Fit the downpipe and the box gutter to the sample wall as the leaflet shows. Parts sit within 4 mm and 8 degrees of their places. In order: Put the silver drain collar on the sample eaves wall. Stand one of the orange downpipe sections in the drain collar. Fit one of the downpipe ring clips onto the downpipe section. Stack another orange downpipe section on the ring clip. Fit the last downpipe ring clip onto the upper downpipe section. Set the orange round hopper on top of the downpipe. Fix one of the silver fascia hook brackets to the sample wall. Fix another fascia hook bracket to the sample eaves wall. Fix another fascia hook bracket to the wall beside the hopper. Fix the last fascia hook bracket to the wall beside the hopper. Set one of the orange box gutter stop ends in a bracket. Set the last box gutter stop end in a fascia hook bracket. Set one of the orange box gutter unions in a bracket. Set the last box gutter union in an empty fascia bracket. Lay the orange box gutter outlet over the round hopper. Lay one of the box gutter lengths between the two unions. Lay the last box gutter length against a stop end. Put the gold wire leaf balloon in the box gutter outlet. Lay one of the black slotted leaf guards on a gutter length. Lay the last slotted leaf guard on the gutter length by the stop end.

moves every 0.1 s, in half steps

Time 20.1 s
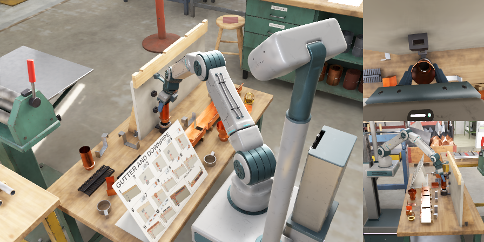C540 R470766600471594520553499585049e522664523

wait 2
R500500500
R501506502
R499510503
R498512501
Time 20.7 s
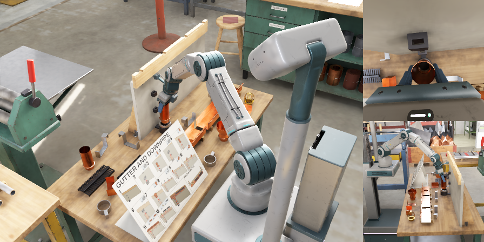C540 R470767600471594520553499585049e522665523

R496510501
R498508501
R498508501
R500508500e493504498
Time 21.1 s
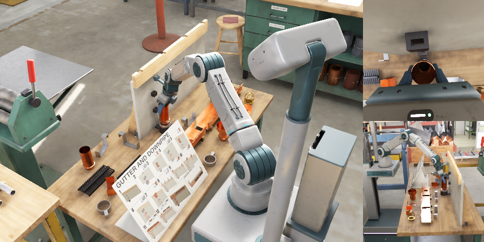C540 R470769600471594520553499585049e522666524

R500510500
R500510500
R502510499
R502510499
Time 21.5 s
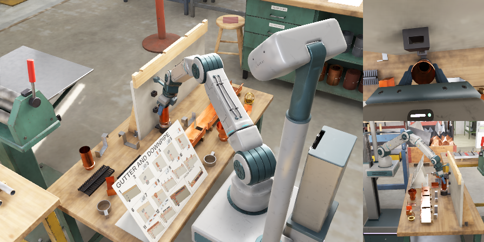C540 R470771600471594520553499585049e520667524

R500512500
R500512500
R500510500
R499508498
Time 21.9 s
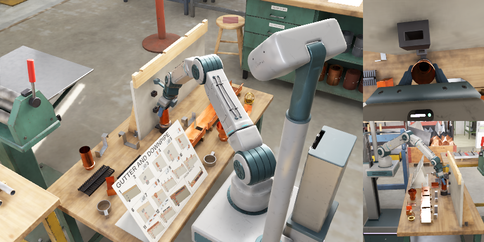C540 R470774600471594520553499585049e520669525

R499506498
hold
hold
hold
R500500500
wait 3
R500500500500500500514
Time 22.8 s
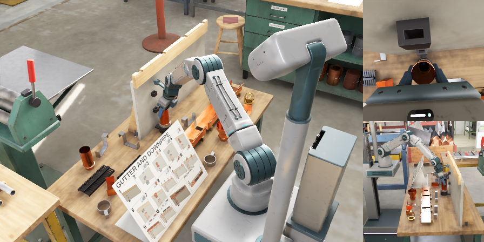C540 R470774600471594520553499585049e520669525

hold
hold
hold
R502494499
R507478495
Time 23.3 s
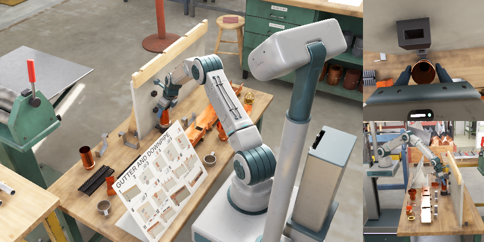C540 R470774600471594520553499585063e520669525

R512460491
R516446490
R514444480
R502448459500496500500
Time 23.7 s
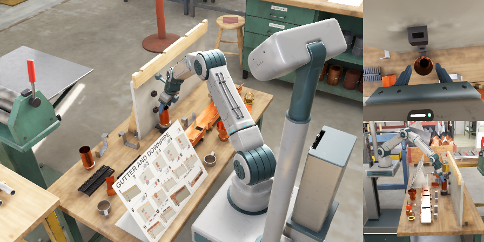C540 R473765598471594520553499585063e523661521

R484460433500490500500
R465480411500476500500
R455496401500464500515
R453506402499454498500
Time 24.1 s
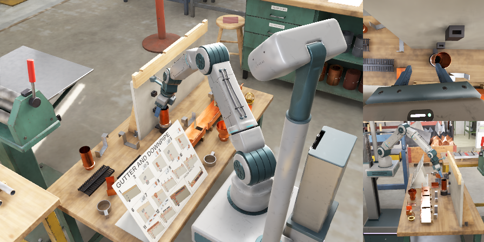C540 R468760584469593517544498590063e524652515

R455508412499450498500
R458510420499448498500
R462510425500446500500
R464510424498446501500
